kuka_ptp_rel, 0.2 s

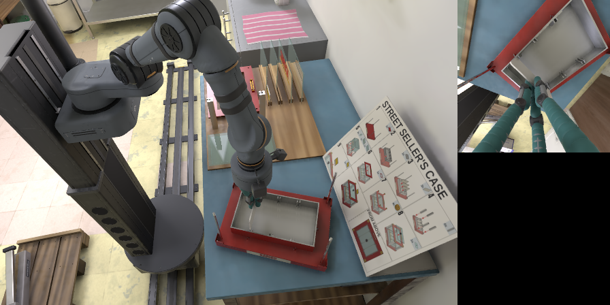R joints 9 35 49 109 -7 26 60, 472 -277 120, 0 0 -100, 94 -35 0, 7. Torso joints 880. Base. Camera 444 -698 875, -3 63 -77, 99 -8 -10

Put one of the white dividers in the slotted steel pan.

PTP_REL {A1 -0.11, A2 -0.10, A3 0.35, A4 -0.44, A5 -0.73, A6 0.18, A7 0.79}
GRIP(0.3)
